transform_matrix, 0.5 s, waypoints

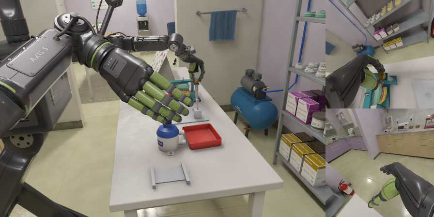R 418 -345 328, 73 18 -66, 24 -97 0, 96, tips 15 -12 123, 21 106 124, 4 106 125, -13 107 122, -28 104 102. L 650 367 122, 3 -1 -100, -91 -42 -2, 16, tips 8 -29 124, 27 -57 125, 12 -63 125, -9 -40 68, -21 -39 61. Base. Camera 355 -784 497, 9 91 -41, 99 -13 -6
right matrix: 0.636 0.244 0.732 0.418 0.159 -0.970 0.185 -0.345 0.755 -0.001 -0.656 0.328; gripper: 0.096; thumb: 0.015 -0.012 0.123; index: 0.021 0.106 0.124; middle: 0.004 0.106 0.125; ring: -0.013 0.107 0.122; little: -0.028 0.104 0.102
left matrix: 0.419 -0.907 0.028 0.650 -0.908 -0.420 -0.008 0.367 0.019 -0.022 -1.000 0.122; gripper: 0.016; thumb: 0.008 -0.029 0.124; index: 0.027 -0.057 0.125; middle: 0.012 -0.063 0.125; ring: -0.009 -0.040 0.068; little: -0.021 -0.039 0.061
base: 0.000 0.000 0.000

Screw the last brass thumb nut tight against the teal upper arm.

right matrix: 0.635 0.244 0.733 0.418 0.159 -0.970 0.185 -0.344 0.756 -0.001 -0.655 0.328
left matrix: 0.419 -0.908 0.028 0.650 -0.908 -0.419 -0.008 0.368 0.019 -0.022 -1.000 0.122; gripper: 0.027; thumb: 0.012 -0.023 0.125; index: 0.029 -0.064 0.125; middle: 0.007 -0.067 0.125; ring: -0.010 -0.040 0.068
